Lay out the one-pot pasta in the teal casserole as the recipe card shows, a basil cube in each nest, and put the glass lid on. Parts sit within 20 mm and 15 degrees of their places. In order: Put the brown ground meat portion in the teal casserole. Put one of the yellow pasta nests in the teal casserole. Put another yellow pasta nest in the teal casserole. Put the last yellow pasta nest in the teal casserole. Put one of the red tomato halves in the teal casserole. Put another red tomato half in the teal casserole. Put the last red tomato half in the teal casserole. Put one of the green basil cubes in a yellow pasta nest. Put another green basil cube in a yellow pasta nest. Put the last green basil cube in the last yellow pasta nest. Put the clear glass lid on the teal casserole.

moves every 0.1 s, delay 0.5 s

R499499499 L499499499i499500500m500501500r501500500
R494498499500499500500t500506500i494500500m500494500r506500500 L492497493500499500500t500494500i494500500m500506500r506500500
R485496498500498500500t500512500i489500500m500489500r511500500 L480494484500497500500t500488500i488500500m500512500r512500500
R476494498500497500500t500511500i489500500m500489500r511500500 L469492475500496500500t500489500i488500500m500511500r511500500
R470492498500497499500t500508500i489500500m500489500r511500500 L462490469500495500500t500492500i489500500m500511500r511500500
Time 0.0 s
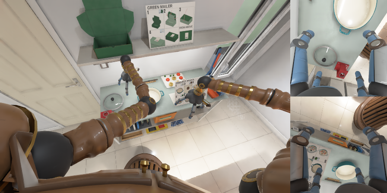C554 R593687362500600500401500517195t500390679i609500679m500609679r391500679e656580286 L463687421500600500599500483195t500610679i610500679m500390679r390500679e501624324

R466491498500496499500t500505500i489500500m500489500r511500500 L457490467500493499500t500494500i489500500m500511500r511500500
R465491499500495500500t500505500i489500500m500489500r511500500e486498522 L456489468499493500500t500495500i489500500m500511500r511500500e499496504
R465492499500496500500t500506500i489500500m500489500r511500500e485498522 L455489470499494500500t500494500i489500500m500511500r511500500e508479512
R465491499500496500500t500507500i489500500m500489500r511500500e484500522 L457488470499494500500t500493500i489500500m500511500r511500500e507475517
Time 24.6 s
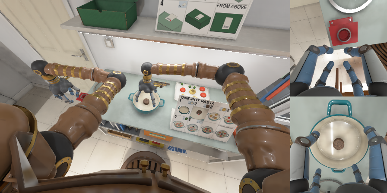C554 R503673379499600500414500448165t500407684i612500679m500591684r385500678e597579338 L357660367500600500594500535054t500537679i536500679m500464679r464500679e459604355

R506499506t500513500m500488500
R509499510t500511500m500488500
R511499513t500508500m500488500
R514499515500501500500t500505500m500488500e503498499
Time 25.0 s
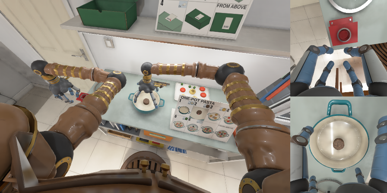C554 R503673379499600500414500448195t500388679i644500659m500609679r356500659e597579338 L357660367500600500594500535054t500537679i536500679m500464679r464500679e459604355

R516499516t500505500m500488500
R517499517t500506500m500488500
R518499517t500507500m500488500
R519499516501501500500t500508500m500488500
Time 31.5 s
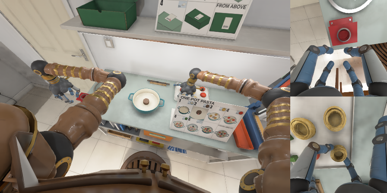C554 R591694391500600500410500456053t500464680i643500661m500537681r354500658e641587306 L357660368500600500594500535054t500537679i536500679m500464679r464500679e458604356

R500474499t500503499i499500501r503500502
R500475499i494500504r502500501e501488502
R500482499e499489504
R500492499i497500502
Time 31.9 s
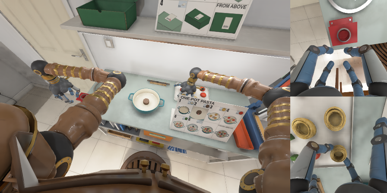C554 R591693391500600500410500456053t500463679i638500664m500536679r362500664e641586306 L357660367500600500594500535054t500537679i536500679m500464679r464500679e458604355

Ri499500501
R500499499
hold
R493496502500502500500
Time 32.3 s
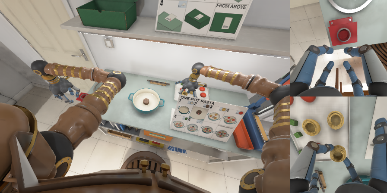C554 R591682391500600500410500456052t500464679i634500667m500536678r367500668e643581305 L357660368500600500594500535054t500537679i536500679m500464679r464500679e458605356

R481492508500505500500
R469488514500507500500
R460485519500509500500e471498529
R456485521500510500500e467496531
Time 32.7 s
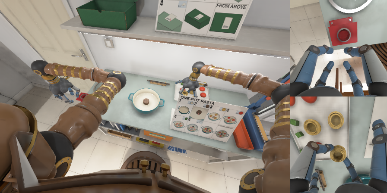C554 R591681391500600500410500456052t500464679i632500668m500536678r368500668e644579305 L357660367500600500594500535054t500537679i536500679m500464679r464500679e458605356

R454485521501511500500e465497530
R454487521501511500500e462500529
R453491520501511500500e459503528
R452495513500512500500e460503525
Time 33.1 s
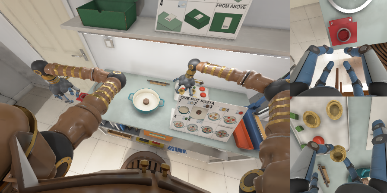C554 R581677396500600500407500464052t500464679i632500669m500536678r368500668e639579310 L357660368500600500594500535054t500537679i536500679m500464679r464500679e458604356

R450498502501512500500e465504520
R450499493501512500500e471503515
R450499485501512500500e473504513
R452499481501511500500e475505511
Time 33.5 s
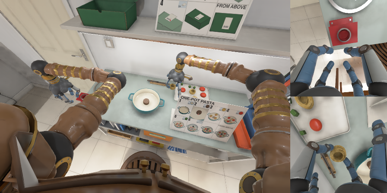C554 R564672405500600500402500478052t500464679i632500669m500536678r368500668e625577323 L357660367500600500594500535054t500537679i536500679m500464679r464500679e459605355

R453499479500511501500e475506510
R454500478500511501500e474506510
R454502478500511501500e472506510
R461506481500509501500e476509507
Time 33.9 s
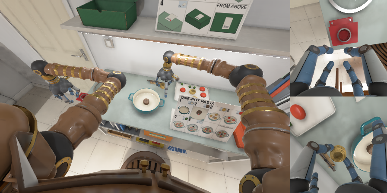C554 R539671406500600500400500499052t500464679i632500669m500536678r368500668e611577332 L357660367500600500594500535054t500537679i536500679m500464679r464500679e459604355

R473510485500506501500e481509505
R485509491500503501500e487508503
R495504496500501500500
hold
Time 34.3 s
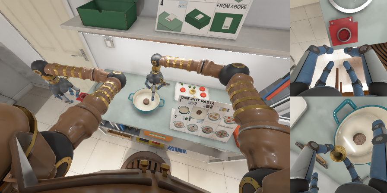C554 R517671398500600500401500517052t500464679i632500669m500536678r368500668e601579336 L357660367500600500594500535054t500537679i536500679m500464679r464500679e459604355

hold
R501499499500500501500
R501508499
R502524498
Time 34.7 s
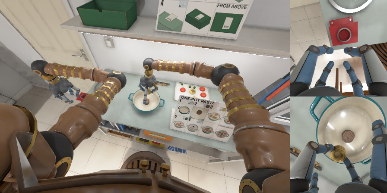C554 R507675393500600500403500525052t500464679i632500669m500536678r368500668e593581338 L357660367500600500594500535054t500537679i536500679m500464679r464500679e459604355

R502533498
R501531499e492517498
R501524499
R501516498
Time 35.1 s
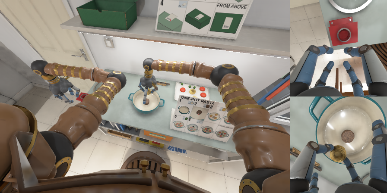C554 R507676393500600500403500526052t500464679i632500669m500536678r368500668e593581338 L357660367500600500594500535054t500537679i536500679m500464679r464500679e459604355

R501508498
R501502499501501500500
hold
hold
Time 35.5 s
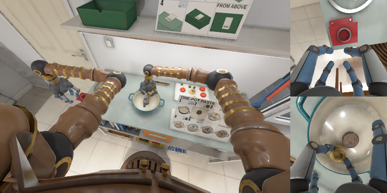C554 R507688393500600499403500525052t500464679i632500669m500536678r368500668e591589337 L357660367500600500594500535054t500537679i536500679m500464679r464500679e459604355

hold
hold
hold
R502499499
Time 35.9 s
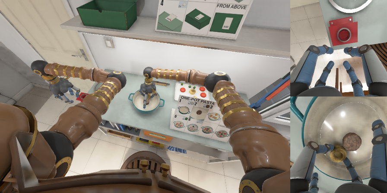C554 R507693393500600500403500526052t500464679i632500669m500536678r368500668e590592337 L357660367500600500594500535054t500537679i536500679m500464679r464500679e459605355

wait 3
Rt500502499m500499500
Rt500499500m500499500
Rm500501500
Rt500498500m500502500
Rt500498500m500503500
Rt500497500i501500499r499500499
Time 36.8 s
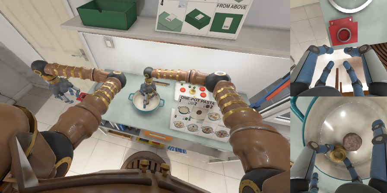C554 R507693393500600500403500526052t500464679i632500669m500536678r368500668e590592337 L357660367500600500594500535054t500537679i536500679m500464679r464500679e459605355

Ri507500495r493500495
Rt500498500i510500492m500501500r490500493
R501491499i510500492r491500493
R502478499i507500494r493500494
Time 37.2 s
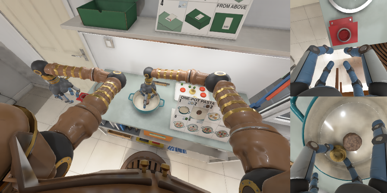C554 R507693393500600500403500526054t500463679i632500669m500537679r368500668e590592337 L357660367500600500594500535054t500537679i536500679m500464679r464500679e459605355

R508467501500499500500i505500496r495500496e508482502
R519462504500496500500e515476501
R530467508500493500500
R542481512500492500500
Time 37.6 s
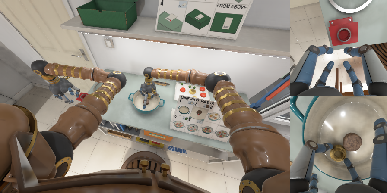C554 R507693393500600500403500526060t500460679i636500666m500540679r364500665e590592337 L357660367500600500594500535054t500537679i536500679m500464679r464500679e459605355

R548493514500491500500
R550498515500490500500e524497490
R550499515501489500500e523496490
R549499514501490499500e520499490
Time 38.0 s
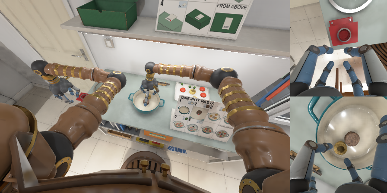C554 R510683394500600501403500525061t500459679i645500658m500540679r355500658e596584337 L357660367500600500594500535054t500537679i536500679m500464679r464500679e459605355

R549499513501490499500e519499490
R550499513501490500500e518500490
R550499512501490500500e518500489
R550500509501490500500e518501488
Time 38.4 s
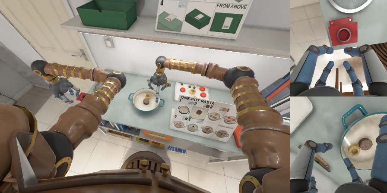C554 R530675400499600501400499509061t500459679i646500658m500540679r354500658e608580333 L357660367500600500594500535054t500537679i536500679m500464679r464500679e459604355

R551501504501490500500e519500488
R552503500501490500500
R551504498501490500500
R551505497501490500500e518503485
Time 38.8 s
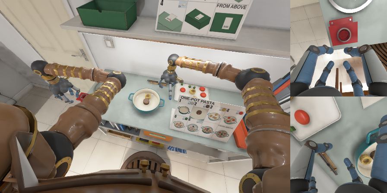C554 R553675407499600502400500493061t500459679i646500658m500540679r354500658e618579327 L357660367500600500594500535054t500537679i536500679m500464679r464500679e459605355

R551506496501490500500
R551506497501490500500
R549506497501490500500e512506487
R549506497501491499500e510504489
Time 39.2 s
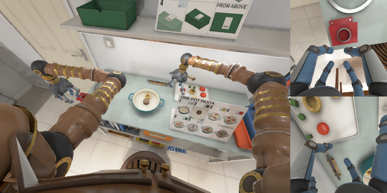C554 R575676409499600503403499477061t500459679i646500658m500540679r354500658e628578320 L357660367500600500594500535054t500537679i536500679m500464679r464500679e459604355

R543505497501492499500e507504492
R534504497500494500500e504504494
R521502498500496500500
R508500499
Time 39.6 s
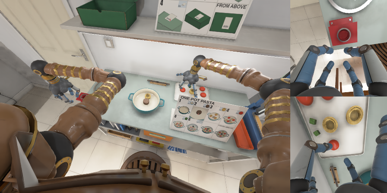C554 R598679408497600504408499461061t500459679i646500658m500540679r354500658e637580312 L357660367500600500594500535054t500537679i536500679m500464679r464500679e458604356

hold
R499499499
hold
hold
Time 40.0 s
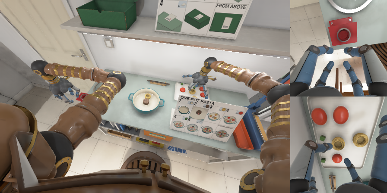C554 R616682407497600504414499450061t500459679i646500658m500540679r354500658e642581306 L357660367500600500594500535054t500537679i536500679m500464679r464500679e458605356

hold
R499499499
hold
hold
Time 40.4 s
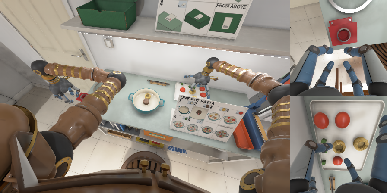C554 R619682407497600504414499448061t500459679i646500658m500540679r354500658e642582306 L357660367500600500594500535054t500537679i536500679m500464679r464500679e458604356

hold
R499510499t500498500m500503500
R498522499
R498524499m500502500
R499518500
R499513499
R500509498
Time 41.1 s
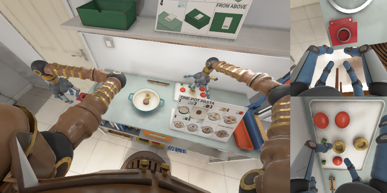C554 R619683408497600504414500448061t500459679i646500658m500540679r354500658e642582306 L357660367500600500594500535054t500537679i536500679m500464679r464500679e458604356

R500504498
hold
hold
Rt500502500m500498500
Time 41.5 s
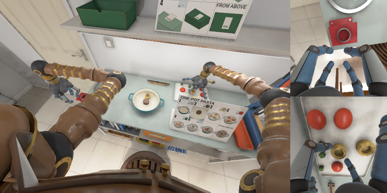C554 R618693408497600504414499448065t500457679i646500658m500543679r354500658e640588307 L357660367500600500594500535054t500537679i536500679m500464679r464500679e458604355

Rt500508500m500492500
Rt500512500m500489500
Rt500512500m500488500
Rt500503500m500499500
Rt500502498i497500503m500495497r503500503
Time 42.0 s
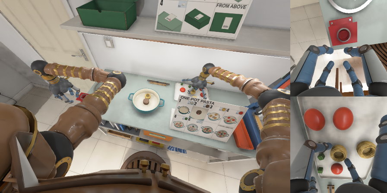C554 R618694408497600504414500448065t500457679i646500658m500543679r354500658e639590307 L357660367500600500594500535054t500537679i536500679m500464679r464500679e458604356

R499499499i494500505r507500506
R499494499t500505498m500492497e497496504
R500487499i496500504m500493498e499492503
R500479499i495500504r504500503e501490502
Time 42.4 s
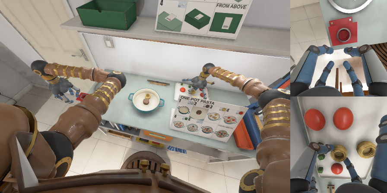C554 R618694408497600504414500449050t500466680i646500658m500536680r354500658e639589307 L357660367500600500594500535054t500537679i536500679m500464679r464500679e458604356

R500474499i496500503r504500503e502488501
R499474499i499500501r504500503e501489502
R500477499e500491502
R500487499r503500502e498496503
